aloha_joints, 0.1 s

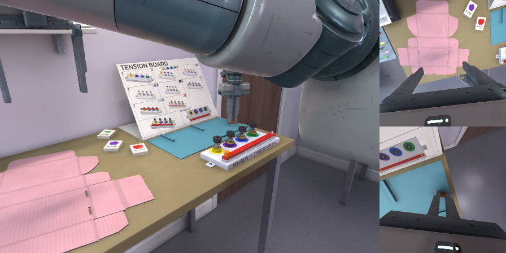R joints 79 42 -90 97 -99 84 -105, 624 -245 18, 0 0 -100, -34 -94 0, 16. L joints 138 74 -123 113 106 -98 36, 471 473 271, 0 0 -100, 0 -100 0, 128. Torso joints 673. Base. Camera -106 539 380, 75 -56 -35, -60 -80 0
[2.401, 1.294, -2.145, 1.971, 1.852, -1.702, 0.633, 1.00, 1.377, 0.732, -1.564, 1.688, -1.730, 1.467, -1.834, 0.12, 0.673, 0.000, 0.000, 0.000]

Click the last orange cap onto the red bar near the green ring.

[2.401, 1.294, -2.145, 1.971, 1.852, -1.702, 0.633, 1.00, 1.412, 0.742, -1.551, 1.713, -1.701, 1.502, -1.832, 0.00, 0.673, 0.000, 0.000, 0.000]
